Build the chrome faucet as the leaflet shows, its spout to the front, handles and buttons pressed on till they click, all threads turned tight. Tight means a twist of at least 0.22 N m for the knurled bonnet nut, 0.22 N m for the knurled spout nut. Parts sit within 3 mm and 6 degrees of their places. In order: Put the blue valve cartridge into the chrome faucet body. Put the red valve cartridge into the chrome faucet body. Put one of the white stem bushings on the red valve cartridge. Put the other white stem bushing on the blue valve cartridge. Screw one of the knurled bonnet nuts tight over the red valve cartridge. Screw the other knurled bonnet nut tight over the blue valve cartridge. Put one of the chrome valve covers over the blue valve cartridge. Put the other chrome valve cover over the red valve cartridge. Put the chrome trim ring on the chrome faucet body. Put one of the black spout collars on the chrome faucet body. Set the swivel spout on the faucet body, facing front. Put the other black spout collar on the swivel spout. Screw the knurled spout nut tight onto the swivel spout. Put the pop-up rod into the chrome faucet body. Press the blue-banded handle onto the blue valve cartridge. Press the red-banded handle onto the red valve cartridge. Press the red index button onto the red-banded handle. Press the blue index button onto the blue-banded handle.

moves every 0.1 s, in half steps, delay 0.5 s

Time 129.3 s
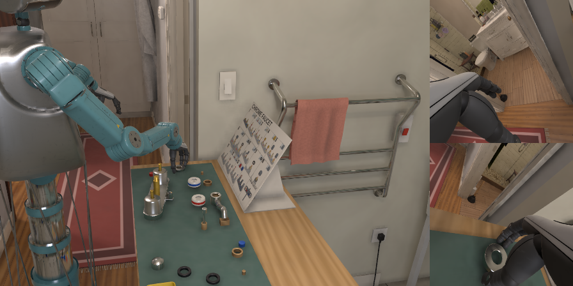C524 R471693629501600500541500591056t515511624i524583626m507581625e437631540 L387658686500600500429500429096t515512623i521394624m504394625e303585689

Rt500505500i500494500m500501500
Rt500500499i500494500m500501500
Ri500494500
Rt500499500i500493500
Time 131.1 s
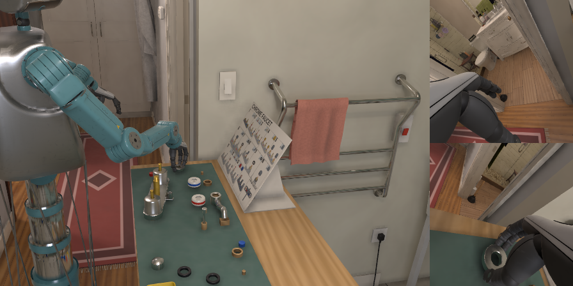C524 R471689627501600500541500591043t515515624i524572626m507574625e438632536 L387658686500600500429500429096t515512623i521394624m504394625e303585689

R487448408498504501500
R485464401501506502500
R484478397501506502500
R484484397498506501500
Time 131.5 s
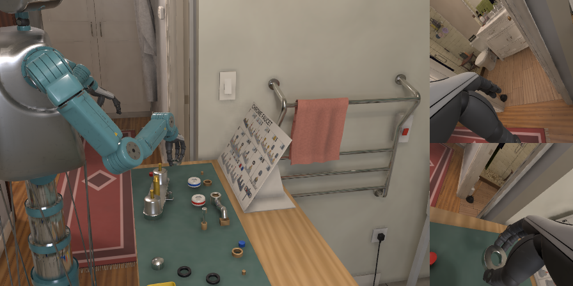C524 R468676611500600501544499590043t515515624i524572626m507574625e439633517 L387658686500600500429500429096t515512623i521394624m504394625e303585689

R485488409498506501500
R487492427
R492494454
R497498480
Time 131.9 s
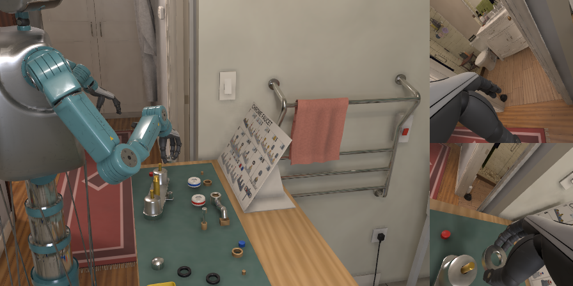C524 R465666592500600501547499588043t515514624i524572626m507574625e439629497 L387658686500600500429500429096t515512623i521394624m504394625e303585689

hold
hold
hold
R488504493
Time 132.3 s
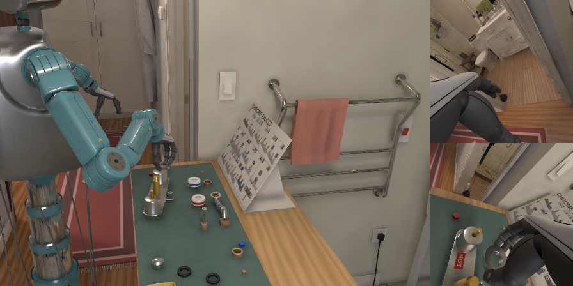C524 R462664574500600500550500586043t515514624i524572626m507574625e436623481 L387658686500600500429500429096t515512623i521394624m504394625e303585689

R478508485
R473510484
R478510485
R485512491
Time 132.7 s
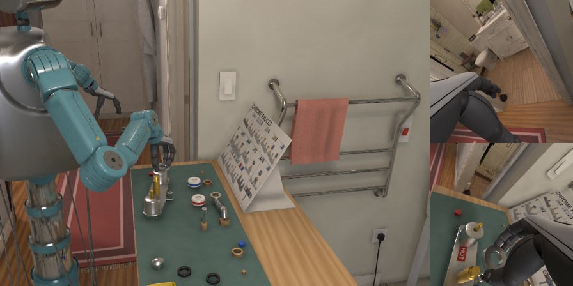C524 R462664573500600500550500586043t515514624i524572626m507574625e436622480 L387658686500600500429500429096t515512623i521394624m504394625e303585689

R495516497
R500518500
R500520500
R500526500
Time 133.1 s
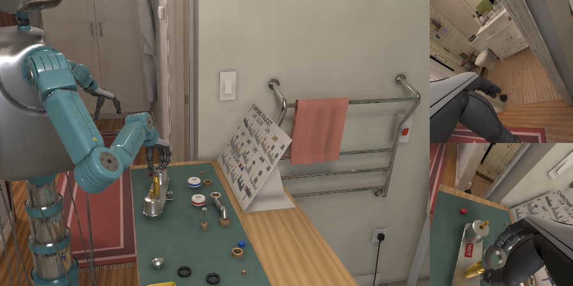C524 R457666570500600500550500586043t515514624i524572626m507574625e433622477 L387658686500600500429500429096t515512623i521394624m504394625e303585689

R500536500
R500546500
R500554500
R500556500
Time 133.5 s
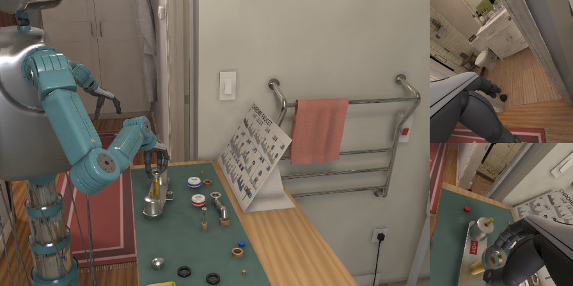C524 R456669569500600500550500587043t515514624i524572626m507574625e432622477 L387658686500600500429500429096t515512623i521394624m504394625e303585689

R500554500
R500544500
R499530498
R500514500
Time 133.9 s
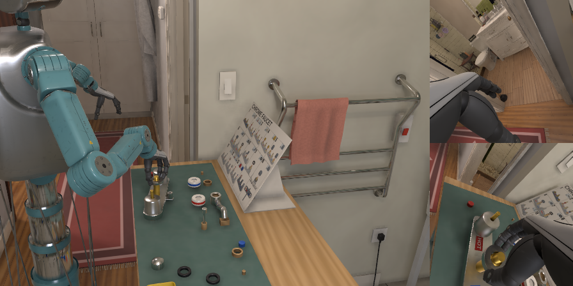C524 R456678569500600500550500587043t515514624i524572626m507574625e429625477 L387658686500600500429500429096t515512623i521394624m504394625e303585689

R500504500
hold
R500502500500502500500
hold
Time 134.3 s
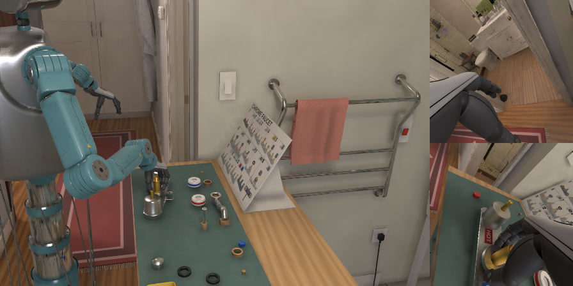C524 R456688569500600500550500587043t515514624i524572626m507574625e426628479 L387658686500600500429500429096t515512623i521394624m504394625e303585689

hold
R500500500t500505500i500498500m500499500
Rt500501500i500500501m500500501
Rt500499500i500501500m500501500
R500500500t500499500i500502500m500502500
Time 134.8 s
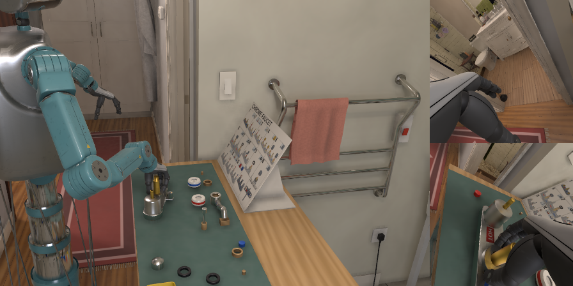C524 R456688569500600500551500586043t515514624i524571626m507573625e426628479 L387658686500600500429500429096t515512623i521394624m504394625e303585689

Rt500498500i500503500m500503500
R502496499t501497500i500503500m500503500
R501472498t501492500i500514499m500509500
R502442493t500495500
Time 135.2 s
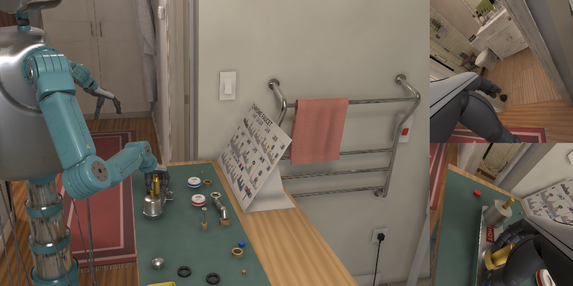C524 R456688569500600500551500586045t515513624i524572626m507574626e426628479 L387658686500600500429500429096t515512623i521394624m504394625e304585689

R506416484t500499500i500508500m500506500
R510404475
R508412473m500501500
R505434480
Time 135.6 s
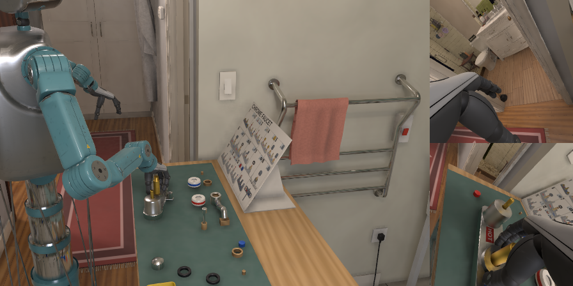C524 R456686569500600500551500586054t515509624i524577626m507579625e426627478 L387658686500600500429500429096t515512623i521394624m504394625e303585689

R501464489
hold
hold
hold
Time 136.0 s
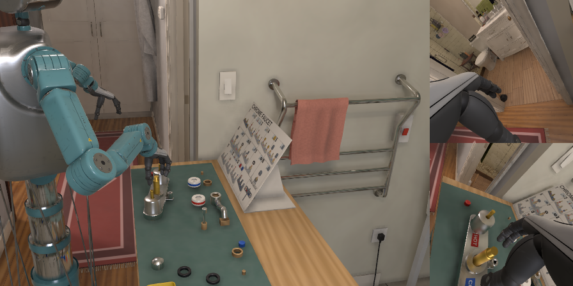C524 R458668565500600500551500586062t515508624i524586626m507585625e432618472 L387658686500600500429500429096t515512623i521394624m504394625e303585689

Ri499501500
Rt500495501i498506501m499490498
Rt500488500i495513500m498470481
Rt500483499i494516499m499463463
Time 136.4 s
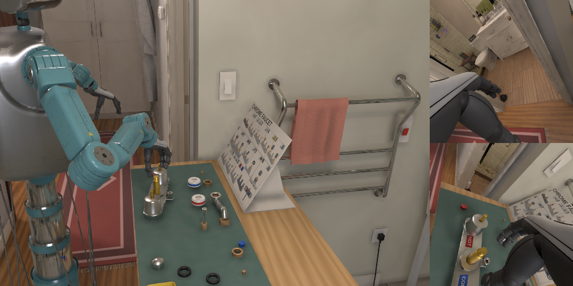C524 R458663563500600500551500586062t515508624i524586626m507585625e433615470 L387658686500600500429500429096t515512623i521394624m504394625e303585689

Rt500485498i494513497m501472459
Ri496507498m501488472
hold
Rm500498493
Rm500500495
R506500492501504502500t500510501i499495501
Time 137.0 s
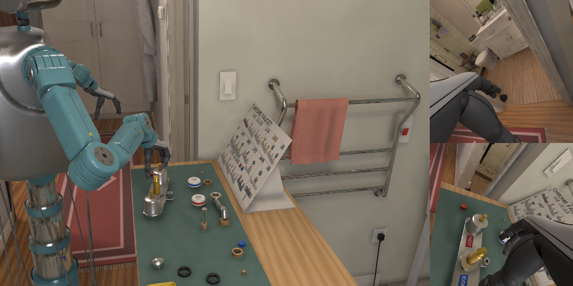C524 R458663563500600500551500586066t515494624i519601625m505550598e433616471 L387658686500600500429500429096t515512623i521394624m504394625e303585689

R513502480502512501500t500511501i499490501
R524504467503522503500t500512501i500488501
R530504455503530505500t500509498i500487495
R534506448506534507500t500511492i500487489
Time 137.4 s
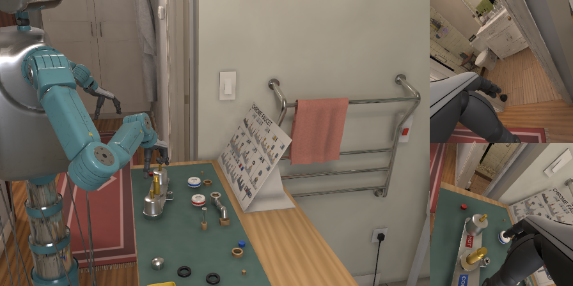C524 R458663563500600500551500586071t515488623i516605624m506543577e433616471 L387658686500600500429500429096t515512623i521394624m504394625e303585689

R535506445506536507500t501513484i501487483
R533506444506538507500t501510485i500496492
R531508444505538505500t500504491i501497493
R529510443507536504500t499501499i499500500
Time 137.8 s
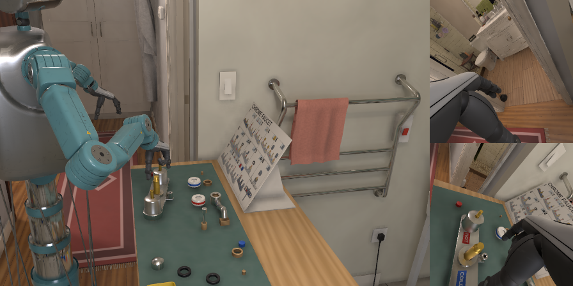C524 R461664559498600502560500580053t515500624i515593625m506544574e432612466 L387658686500600500429500429096t515512623i521394624m504394625e303585689

R528510441507536504500t499502500i500496499m500500498
R527510444507536502500t500501500i499500500m501500500
R523510445507536502500t500503499i500498499m500500499
R521512445507536502500t500504499i500497499m500500497e456508489
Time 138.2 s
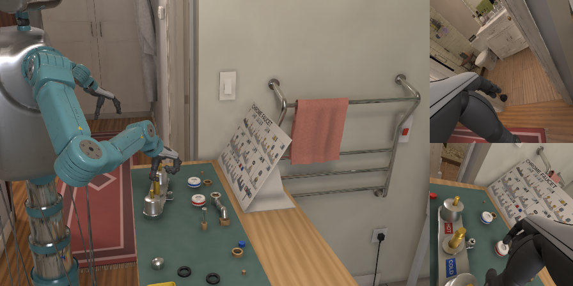C524 R468665547494600507579500561032t516515609i516580611m506544574e427606460 L387658686500600500429500429096t515512623i521394624m504394625e303585689

R520514443507536502500t500503499
R518514442509536502500i500498499m500500497
R516514442508536500500t500497499i500503499m500500503
R514516443506536500500
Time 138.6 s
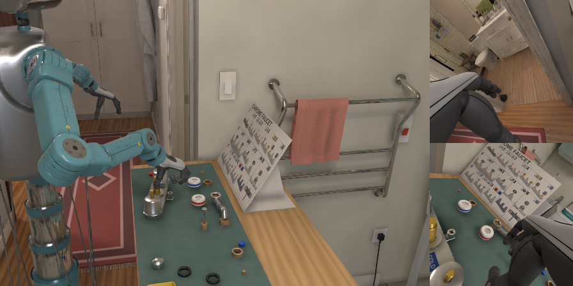C524 R474667536494599514592500539029t516516609i516577609m506544574e419606455 L387658686500600500429500429096t515512623i521394624m504394625e303585689

R514516441506536500500
R512518441508536500500
R510518442508538498500
R508520442508536498500e456522513
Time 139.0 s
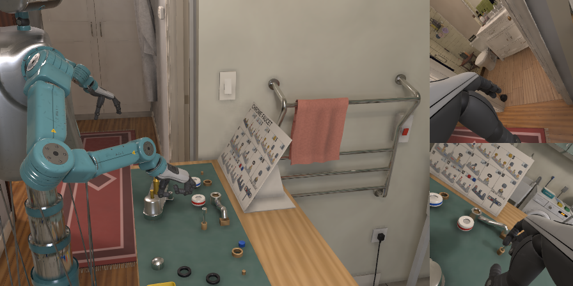C524 R478670524497598522599500514025t516519608i516574608m506544570e408608454 L387658686500600500429500429096t515512623i521394624m504394625e303585689

R507520440508536498500e458520515
R505520441507536496500e457524519
R503522439507536496500
R501522440507536496500
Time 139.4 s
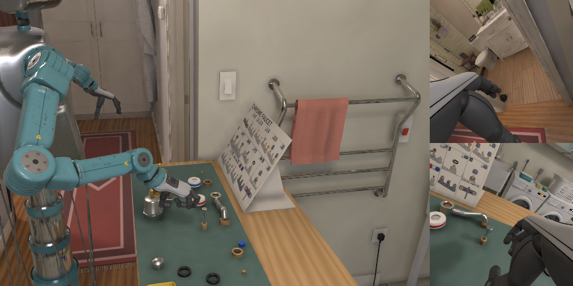C524 R481673512503596527599500488029t516516607i516578608m506544574e398613456 L387658686500600500429500429096t515512623i521394624m504394625e303585689

R501522440507536496500
R499524440507536496500
R497524441507536494500
R497522449505532495500
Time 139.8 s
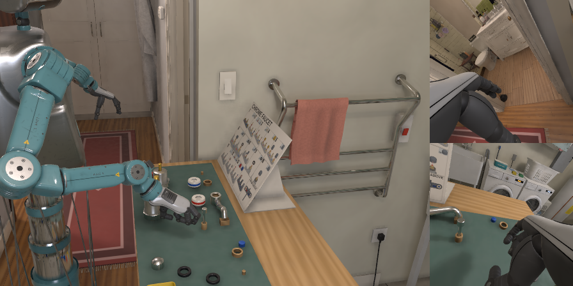C524 R483677500513594531593500462030t516516607i516578608m506544574e389618460 L387658686500600500429500429096t515512623i521394624m504394625e304585689

R498518459503526497500
R499512473501518498500
R499506488
hold
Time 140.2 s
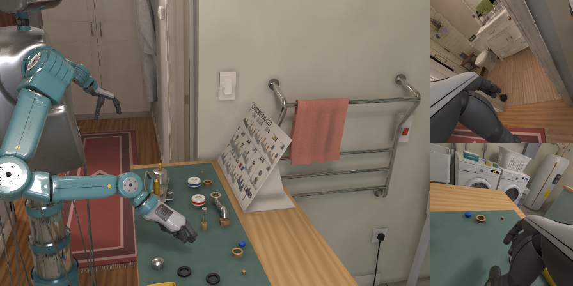C524 R483682487524592532580500439030t516516607i516578608m506544574e382624466 L387658686500600500429500429096t515512623i521394624m504394625e303585689

hold
R509518487
R519536477
R522546474e530504496
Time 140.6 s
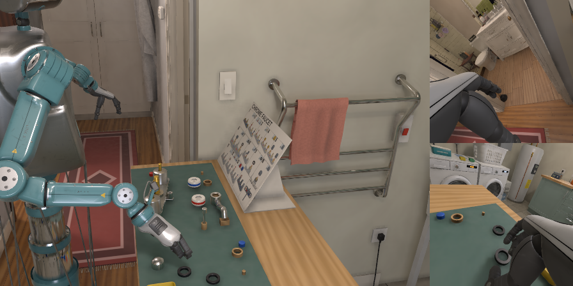C524 R483685479531590529568500427030t516516607i516578608m506544574e380627471 L387658686500600500429500429096t515512623i521394624m504394625e303585689

R521548476
R512540484
R503530495
R500516500
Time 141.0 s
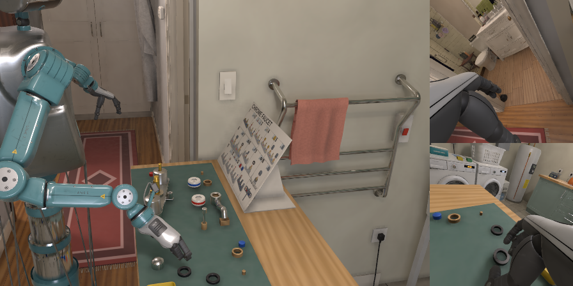C524 R484687478531591529568500427030t516516607i516578608m506544574e382628471 L387658686500600500429500429096t515512623i521394624m504394625e303585689

R500506500
R500504500
hold
hold
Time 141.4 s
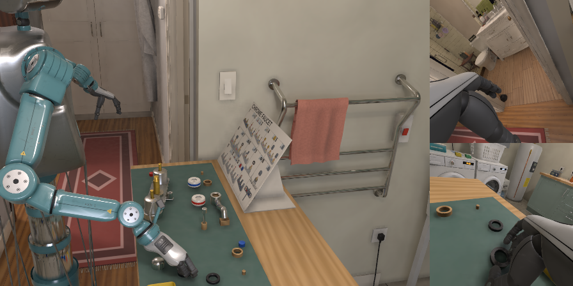C524 R488696474531590529569500427030t516516607i516578608m506544574e387629472 L387658686500600500429500429096t515512623i521394624m504394625e303585689

Rt501505500i501495500
hold
Ri500495500
Rt500504500i500495500
Ri500495500
Ri501495500
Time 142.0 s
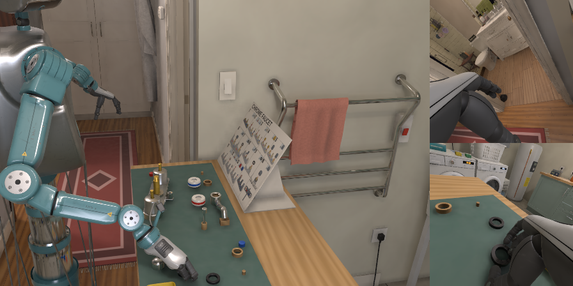C524 R487697474531590529569500427029t516516607i516578608m506544574e387629472 L387658686500600500429500429096t515512623i521394624m504394625e304585689

Rt499499500i500499500
Rt499501499i500498499m500500499
Rt499502499m500500497
Rt500504499i501496499
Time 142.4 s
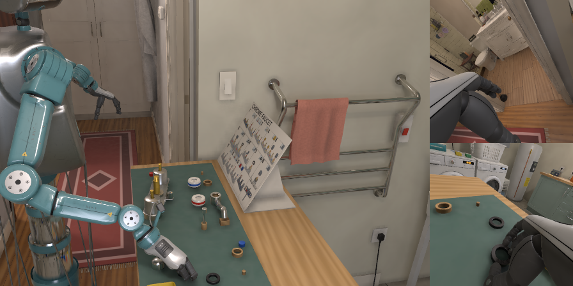C524 R487698474531590529569500427022t517520607i517571608m506544574e387630472 L387658686500600500429500429096t515512623i521394624m504394625e304585689

R499496498m500500497
R499488498m500500497
R502476499m500500497
R501466502t499501499i500497499m500500497
R494462518500492500500
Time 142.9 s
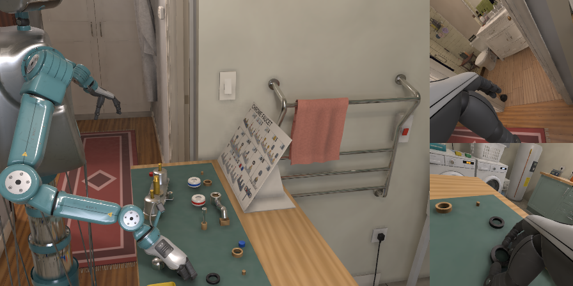C524 R487698474531590529568500427021t517521606i517570607m506544571e387630472 L387658686500600500429500429096t515512623i521394624m504394625e303585689

R487458545500480500500
R479458570500470500500
R476460583500464500500e491466467
R474464589502462499500e500466467
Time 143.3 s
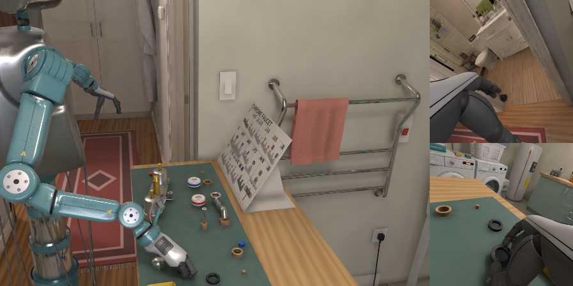C524 R487693474531591529568500427020t518522606i517570608m506544568e386628470 L387658686500600500429500429096t515512623i521394624m504394625e303585689

R474466591502460499500
R474468591500460500500t500502500i501496499m500500501
R474470591501460502500m501500500
R474472591501460502500m500500499
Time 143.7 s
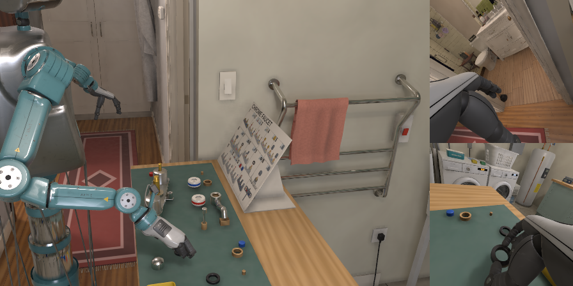C524 R483685486525591534581499441020t517522606i517570608m506544567e383623465 L387658686500600500429500429096t515512623i521394624m504394625e303585689

R474474591502460499500
R474476591502460499500t500503499e545482482
R475476593500460500500t500502499m500500499e556484485
R475478593501460502500
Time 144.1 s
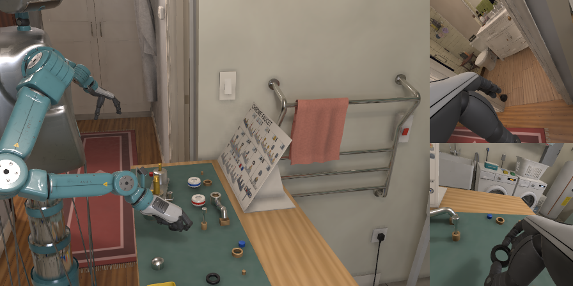C524 R477678506515591540594500466020t517522607i517570608m506544567e385617460 L387658686500600500429500429096t515512623i521394624m504394625e303585689

R475482593502460501500t500503499i500495498
R475484593502460499500m500501499
R475486593500460500500
R476488591500462500500
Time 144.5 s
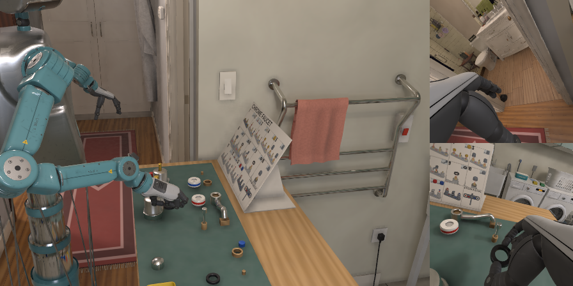C524 R472673525503591542600499494020t517522607i517570608m506544566e394614457 L387658686500600500429500429096t515512623i521394624m504394625e303585689

R476490591501462502500
R478490582501464502500
R482492567500472500500
R489496544502482499500
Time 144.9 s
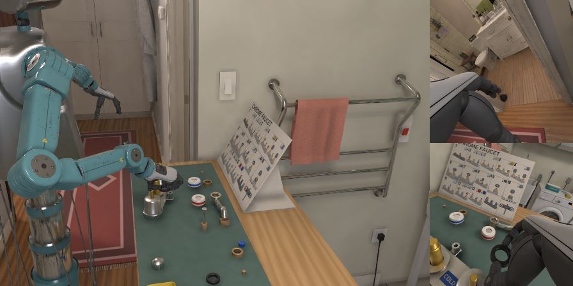C524 R466669545491591541597500523020t517522607i517570608m506545565e408615458 L387658686500600500429500429096t515512623i521394624m504394625e303585689

Rt500502499i501496499
R499500504t500501499i501497499m500499501
Rm500499502
Ri500497499
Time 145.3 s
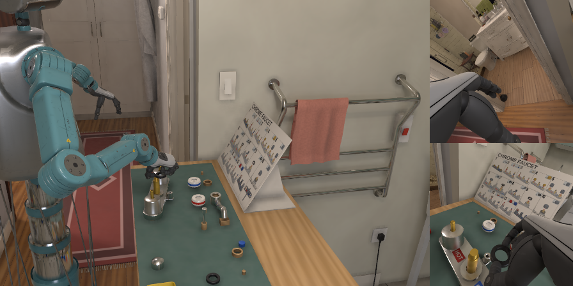C524 R461668561481591537589500546020t517522607i517570608m506545565e420618465 L387658686500600500429500429096t515512623i521394624m504394625e304585689

R499500502m500500502
R490504511
R483510521
R480512526
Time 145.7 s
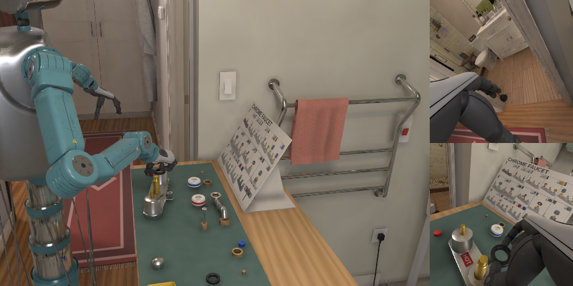C524 R460667564479591537587500549020t518522607i517570608m506544566e422619466 L387658686500600500429500429096t515512623i521394624m504394625e303585689

R484512525
R489514515
R495516505
R500518500
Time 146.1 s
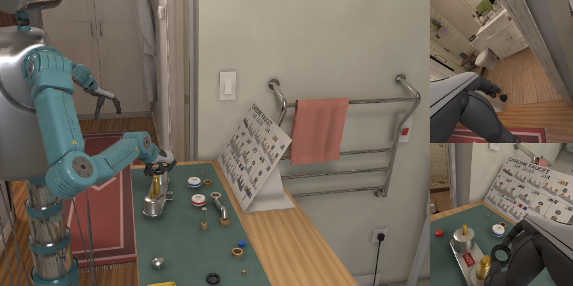C524 R458668566479590537587500549020t518522607i517570608m506544568e420621468 L387658686500600500429500429096t515512623i521394624m504394625e303585689

R499520498
R500524500
R500532500
R500540500
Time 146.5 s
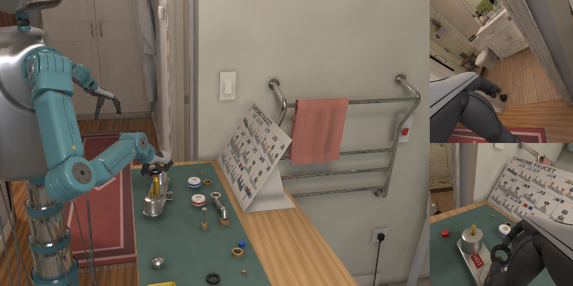C524 R456671570479590537587500549020t518522607i517570608m506544568e418625471 L387658686500600500429500429096t515512623i521394624m504394625e303585689

R500548500
R500550500
R500548500
R500538500
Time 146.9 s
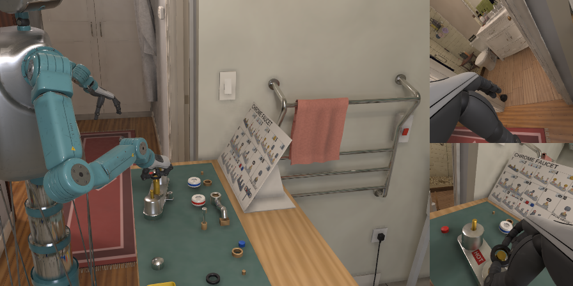C524 R456676570479590537587500549020t518522607i517570608m506544568e417627472 L387658686500600500429500429096t515512623i521394624m504394625e303585689

R500526500
R500512500
hold
hold
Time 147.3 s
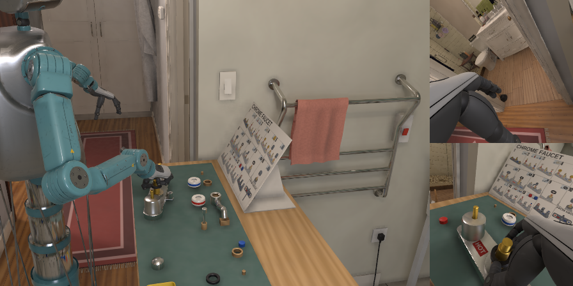C524 R456687569479590537587500549020t518522607i517570608m506544568e415629474 L387658686500600500429500429096t515512623i521394624m504394625e303585689

hold
R500498500t500501500i500499500
Rt500499500i500501500
Rt500498500i500501500
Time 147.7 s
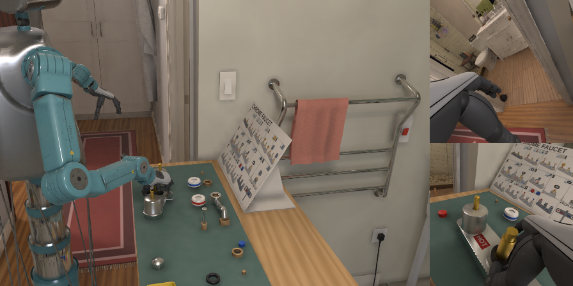C524 R456690569479590537587500549020t518522607i517570608m506544568e414630475 L387658686500600500429500429096t515512623i521394624m504394625e303585689

Rt500497500i500502500
R500496500t500497500i500502500
R500478500t499495501i499506500m500500501
R500456500t498495502i499507501m500500503
R500438500t498497501m500500503e520478482
R502428499m500500503e527474483
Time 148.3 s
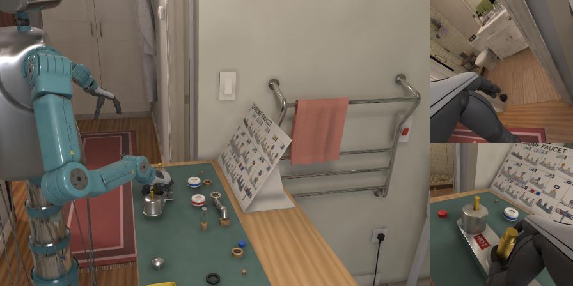C524 R456690569479590537587500549022t518520607i517571608m506544568e414630475 L387658686500600500429500429096t515512623i521394624m504394625e303585689

R514422498m500499505e533474485
R526422497m500500504
R529436499m500500502
R526454497
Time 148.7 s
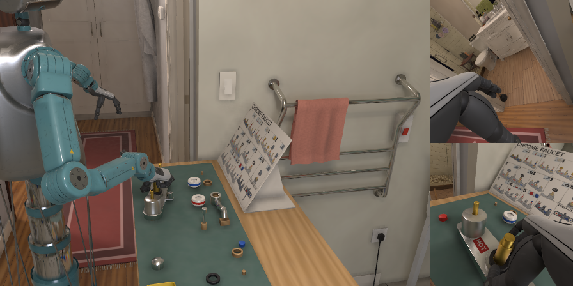C524 R456684569479590537587500549031t516515608i516578609m506544569e416628473 L387658686500600500429500429096t515512623i521394624m504394625e303585689

R516476498
hold
hold
hold
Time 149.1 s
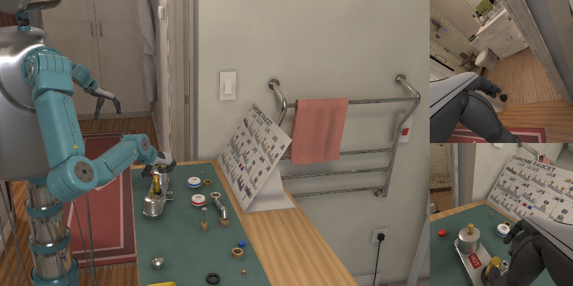C524 R459668569480591537587499549032t516515608i516579609m506544574e423622470 L387658686500600500429500429096t515512623i521394624m504394625e303585689

Rt500499502i500501502m500500501
Rt501495507i501507509m499501511
Rt502487514i502516515m499510532
Rt499480513i506523511m499539546
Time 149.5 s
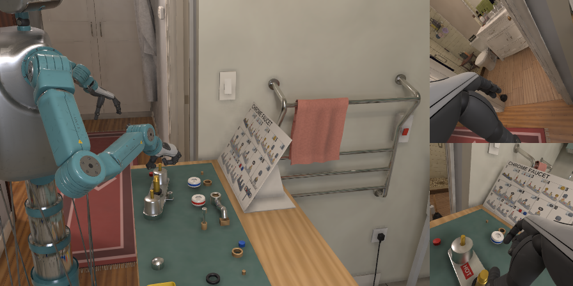C524 R462663569479590537587500549032t516515608i516579609m506544574e425621470 L387658686500600500429500429096t515512623i521394624m504394625e303585689

Rt498480507i506514506m501559537
Rt499487502i505508501m501544518
Ri503503500m501525502
Rt500497500m501512500
hold
Rm500504500
